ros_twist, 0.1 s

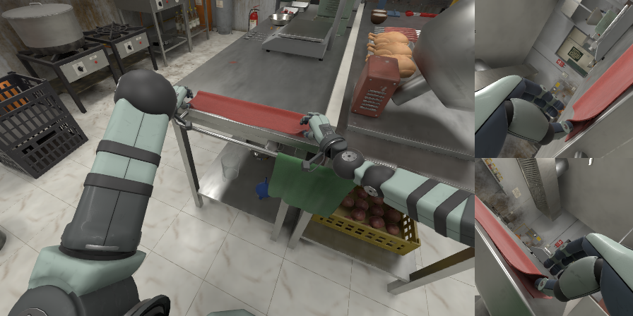R 683 64 890, 61 46 -64, 50 39 77, 16, tips 13 25 105, 17 54 105, 3 53 105, -11 54 102. L 661 482 890, 72 13 -68, -67 -12 -74, 17, tips 12 -24 105, 17 -54 105, 3 -54 105, -11 -54 102. Camera 128 36 1298, 62 29 -73, 43 -90 0

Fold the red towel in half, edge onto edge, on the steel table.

right_twist: {linear: {x: -0.055, y: -0.046, z: 0.001}, angular: {x: 0.00, y: 0.00, z: 0.00}}
right_gripper: {position: 0.016}
right_thumb: {thumb_x: 0.000, thumb_y: 0.000, thumb_z: 0.000}
right_index: {index_x: 0.000, index_y: 0.000, index_z: 0.000}
right_middle: {middle_x: 0.000, middle_y: 0.000, middle_z: 0.000}
right_ring: {ring_x: 0.000, ring_y: 0.000, ring_z: 0.000}
left_twist: {linear: {x: -0.072, y: -0.015, z: 0.004}, angular: {x: 0.00, y: 0.00, z: 0.00}}
left_gripper: {position: 0.016}
left_thumb: {thumb_x: 0.000, thumb_y: 0.000, thumb_z: 0.000}
left_index: {index_x: 0.000, index_y: 0.000, index_z: 0.000}
left_middle: {middle_x: 0.000, middle_y: 0.000, middle_z: 0.000}
left_ring: {ring_x: 0.000, ring_y: 0.000, ring_z: 0.000}
